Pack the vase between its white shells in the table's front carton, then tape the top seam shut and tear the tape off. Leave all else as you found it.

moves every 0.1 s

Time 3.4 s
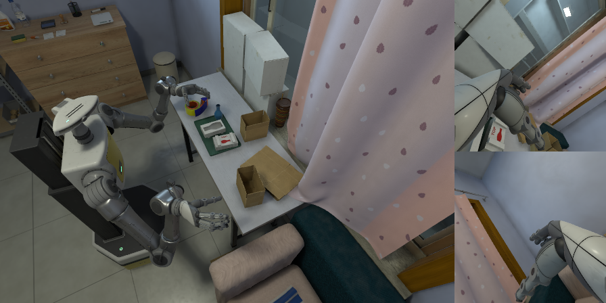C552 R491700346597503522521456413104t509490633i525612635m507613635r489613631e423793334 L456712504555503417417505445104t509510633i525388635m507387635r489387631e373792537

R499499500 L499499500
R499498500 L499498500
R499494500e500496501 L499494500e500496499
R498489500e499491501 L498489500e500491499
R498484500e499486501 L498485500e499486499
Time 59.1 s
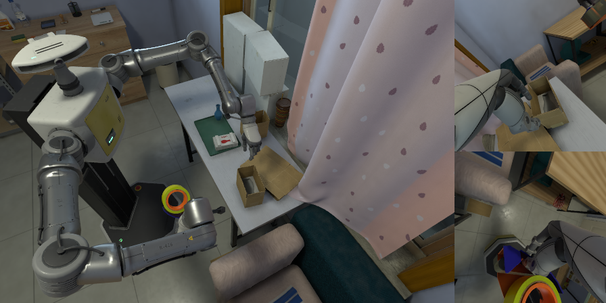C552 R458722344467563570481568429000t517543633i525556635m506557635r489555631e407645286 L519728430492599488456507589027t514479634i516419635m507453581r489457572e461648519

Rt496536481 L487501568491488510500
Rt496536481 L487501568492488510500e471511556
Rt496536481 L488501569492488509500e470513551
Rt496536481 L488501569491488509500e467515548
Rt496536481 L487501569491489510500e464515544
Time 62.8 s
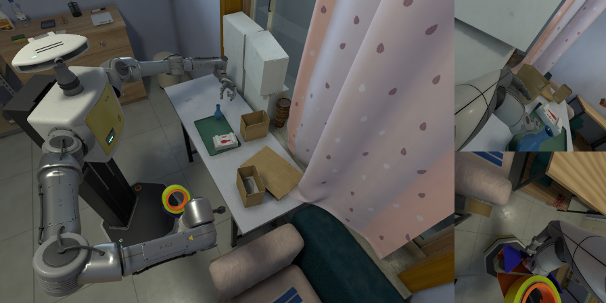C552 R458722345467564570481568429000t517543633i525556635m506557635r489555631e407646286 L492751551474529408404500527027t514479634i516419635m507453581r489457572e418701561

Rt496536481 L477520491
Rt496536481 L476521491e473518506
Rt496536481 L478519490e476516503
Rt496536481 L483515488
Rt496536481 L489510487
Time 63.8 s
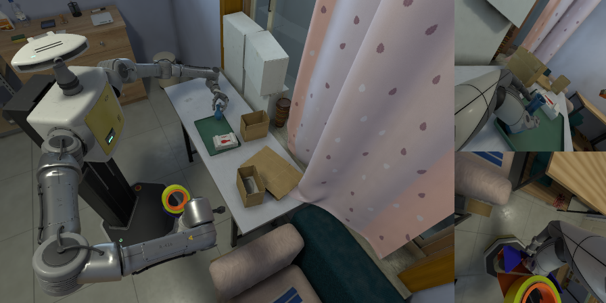C552 R458722345467564570481568429000t517543633i525556635m506557635r489555631e407645286 L480763540474529408404500527020t514474634i516423635m507453581r489457572e399711566

Rt495536481 Lt501496500i500505500
Rt495536481 Lt501496500i500505500
Rt495536481 Lt501496500i500505500
Rt495536481 Lt501496500i500505500
Rt495536481 Lt501496500i500505500
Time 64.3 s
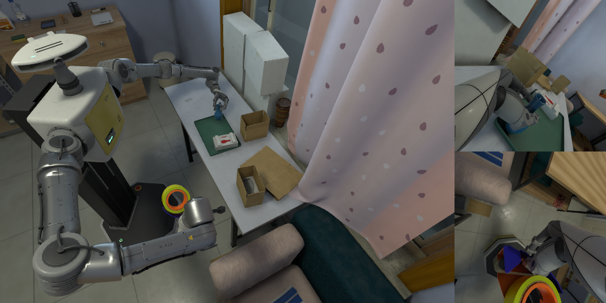C552 R458722345467564570481568429000t517543633i525556635m506557635r489555631e407645286 L480763540474529408404500527011t515469634i517430636m507453581r489457572e399711566

Rt495536481 Lt501496500i500505500
Rt495536481 Lt501496500i500505500
Rt495536481 Lt500498499i500502499
Rt495536481 Lt501488496i502512496m500500498r500500498
Rt495536481 Lt502478492i504522491m500500496r500500497
Rt495536481 Lt503473490i505526489r500500497
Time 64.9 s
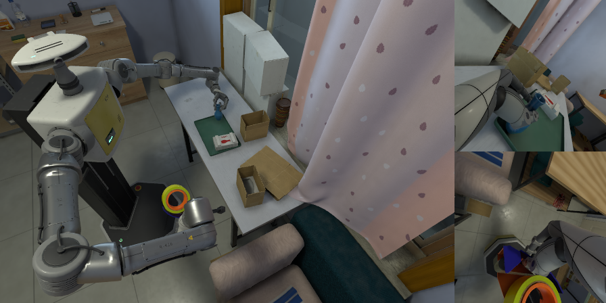C552 R458722345467564570481568429000t517543633i525556635m506557635r489555631e407645286 L480763541474529408404500527005t516465634i517434635m507453579r489456570e399711566

Rt495536481 Lt502474490m500500497r500500497
Rt495536481 Lt502474490m500500497r500500497
Rt495536481 Lt502475490m500500497r500500497
Rt495535481 Lt502475490m500500497r500500497
Rt495535481 Lt502475490m500500497r500499497
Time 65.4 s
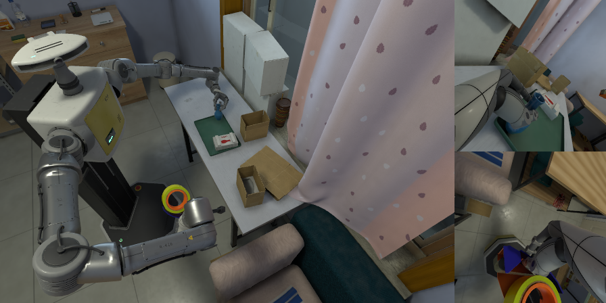C552 R458722345467564570481568429000t517543633i525556635m506557635r489555631e407645286 L480763540474529408404500527004t516464633i517435635m507453574r489456565e399711566

Rt495536481 Lt502475490m500500497r500499497
Rt495536481 Lt502475490m500500497r500499497
Rt495536481 Lt502475490m500500497r500499498
Rt495536481 Lt502475490m500499497
Rt495536481 Lt502475490r500498499
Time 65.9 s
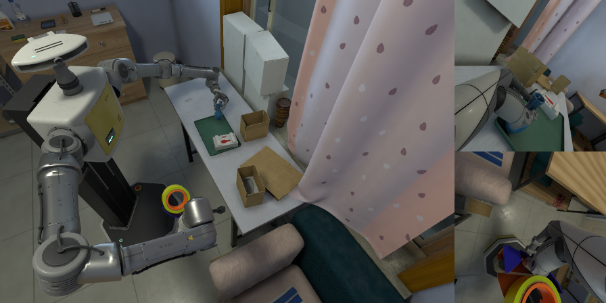C552 R458722345467564570481568429000t517543633i525556635m506557635r489555631e407645286 L480763540474529408404500527004t516464633i517435635m507452569r489455561e399711566

Rt495536481 L499492499t502475490
Rt495536481 L499482499t502475490
Rt495535481 L499472500502500499500t502475490e485492510
Rt495535481 L499464500505500499500t502475490e481489513
Rt495536481 L499455500509500498500t502476490
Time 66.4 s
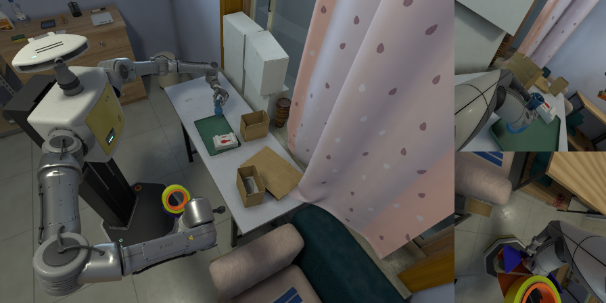C552 R458722345467564570481568429000t517542633i525556635m506557635r489555631e407646286 L481753540474533409404500527004t516464633i517435635m507451568r489453560e392707571

Rt495536481 L499447498512499496500t502476490
Rt495536481 L501446489514499496500t502476490
Rt495535481 L505451477515498497500t501476491
Rt495535481 L509465462515496498500t501476491e497453513
Rt495536481 L513481450514495499500t501476490e507460507
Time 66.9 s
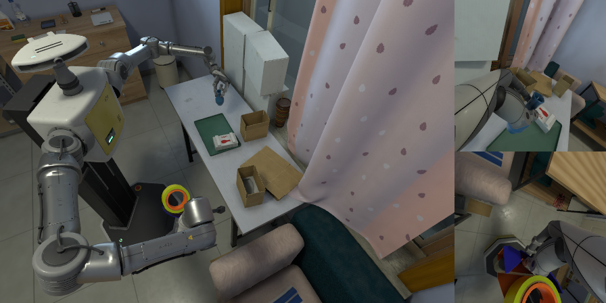C552 R458722345467564570481568429000t517542633i525556635m506557635r489555631e407646286 L483730532479557420403498524004t516464633i517435635m507451568r489453560e385683581

Rt495536481 L515492445513494499500t501476490
Rt495536481 L516496444512493499500t501476490
Rt495535481 L515497444511493499500t501476491
Rt495535481 L515496443511494499500t501476491i504525489e532497491
Rt495535481 L515496442511494499500t501476491e535518486
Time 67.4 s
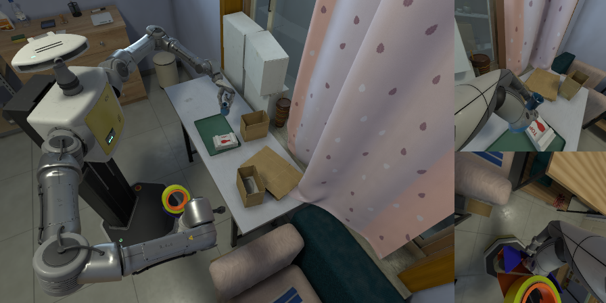C552 R458722344467564570481568429000t517542633i525556635m506557635r489555631e407646286 L492728502486573433401493513004t516464633i520435635m507451568r489453560e397672580

Rt495536481 L516497442512493499500t502476491e538536480
Rt495536481 L517497443512493498500t502476490e543544472
Rt495535481 L518498443512493498500t503475490e548541465
Rt495535481 L518498442512493499500t503475490e553534458
Rt495535481 L517498442512493499500t504476491i496524489e556527451
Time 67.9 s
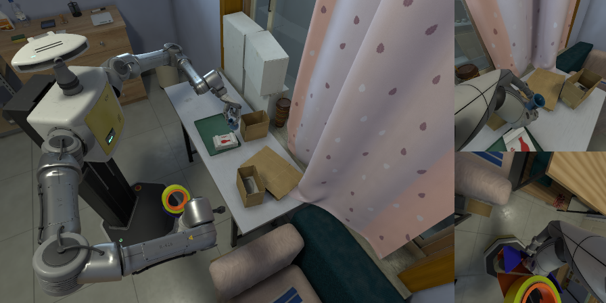C552 R458722345467564570481568429000t517542633i525556635m506557635r489555631e407645286 L502728472493586449400492500003t516463633i526436635m507451568r489453560e420690565

Rt495536481 L517498442512494499500e556520445
Rt495536481 L517498442512494500500e555512439
Rt495535481 L517498441512494500500t505474490i504523490e552506434
Rt495535481 L517498442513494499500e548500430
Rt495535481 L517498442513494499500e543495427
